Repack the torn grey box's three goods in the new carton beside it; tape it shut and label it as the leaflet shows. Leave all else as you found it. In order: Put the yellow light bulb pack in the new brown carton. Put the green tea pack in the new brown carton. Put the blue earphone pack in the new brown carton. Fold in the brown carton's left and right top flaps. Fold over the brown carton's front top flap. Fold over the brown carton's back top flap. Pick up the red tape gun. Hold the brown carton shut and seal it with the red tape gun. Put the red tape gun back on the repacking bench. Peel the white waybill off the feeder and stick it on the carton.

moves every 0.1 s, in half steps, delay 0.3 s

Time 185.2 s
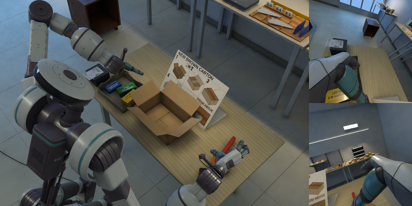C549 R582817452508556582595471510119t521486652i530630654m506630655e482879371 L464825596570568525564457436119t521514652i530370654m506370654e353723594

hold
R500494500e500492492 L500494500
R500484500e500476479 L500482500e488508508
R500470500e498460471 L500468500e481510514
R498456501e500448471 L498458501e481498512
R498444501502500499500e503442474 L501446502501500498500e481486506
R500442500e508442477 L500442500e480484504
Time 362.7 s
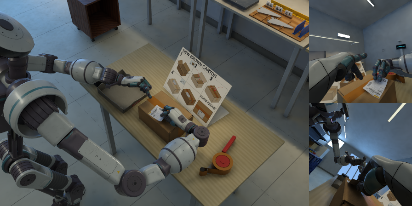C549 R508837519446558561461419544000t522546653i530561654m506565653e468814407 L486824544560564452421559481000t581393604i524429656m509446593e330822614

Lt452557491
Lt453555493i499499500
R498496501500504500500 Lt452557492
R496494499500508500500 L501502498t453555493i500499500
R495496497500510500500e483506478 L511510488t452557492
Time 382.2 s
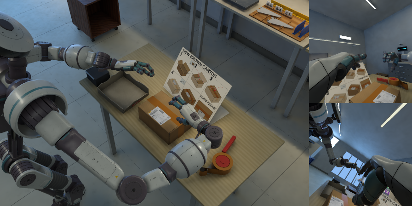C549 R523806501453559566466419548074t521511653i530606655m506605654e471798392 L477804555560564453421559480001t578393606i530372654m505370655e323808626

Lt445626540
Lt446628540
Lt445626543
Lt449628542
Lt447626541
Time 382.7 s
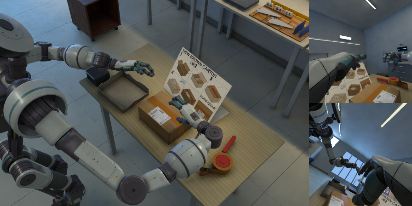C549 R523806501453559566466419548074t521511653i530606655m506605654e471798392 L477804555560564453421559480001t579392605i530372654m505370655e323808626

Lt446628540
Lt446625542
Lt448627541
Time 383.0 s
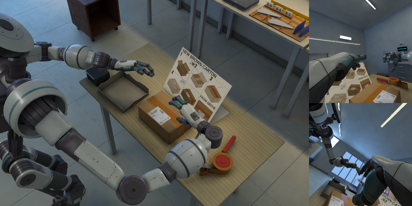C549 R523806501453559566466419548074t521511653i530606655m506605654e471798392 L477804555560564453421559480001t577393607i530372654m505370655e323808626

Lt448629540
Lt446630540
Lt451625542
Lt448627541
Lt449629540
Lt445628542
Lt449626543
Lt444629542
Lt447626542
Lt446629541
Lt447630539
Lt445627541
Lt447627541
Lt447627540
Lt448629539
Lt447627540
Lt450626541
Lt449627541
Lt451624542
Lt445628542
Lt449626543
Lt444629542
Lt447626542
Lt446629541
Lt447630540
Lt445627541
Lt447627541
Lt447627540
Lt448626540
Lt451627541
Lt451625541
Lt444626541
Lt444631541
Lt445626543
Lt445626542
Lt447630539
Lt446627540
Lt447627540
Lt447627540
Lt448629539
Lt447627540
Lt450626541
Lt449627541
Lt451624542
Lt445628542
Lt449626543
Lt444629542
Lt447626542
Lt446629541
Lt447630539
Lt445627541
Lt447627541
Lt447627540
Lt448629539
Lt447627540
Lt450627541
Lt449627541
Lt451624542
Lt445628542
Lt449626543
Lt444629542
Lt447626542
Lt446629541
Lt447630539
Lt446627541
Lt447627541
Lt447627540
Lt448626541
Lt446626541
Lt450628540
Lt447626541
Lt446628540
Lt446625542
Lt448627541
Lt448629539
Lt447630539
Lt451625542
Lt448627541
Lt448629541
Lt445628542
Lt449626543
Lt444629541
Lt447626542
Lt446629541
Lt448630539
Lt446627540
Lt447627541
Lt447627540
Lt448626541
Lt447626541
Lt450628540
Lt447626541
Lt447627541
Lt450626543
Lt449628541
Lt448627542
Lt444628542
Lt445629542
Lt445627542
Lt446630539
Lt451625541
Lt446626540
Lt449625541
Lt449626542
Lt448628540
Lt451625542
Lt448625543
Lt449625543
Lt444632541
Lt445628543
Lt449626543
Lt446628540
Lt449627541
Lt445629541
Lt447626541
Lt449626542
Lt447627540
Lt445628541
Lt446626542
Lt450628540
Lt448626540
Lt446628541
Lt446625542
Lt448627541
Lt448629539
Lt447630539
Lt452625542
Lt448627541
Lt449629541
Lt445628542
Lt449626543
Lt444629542
Lt447626542
Lt446629541
Lt448630539
Lt446627540
done
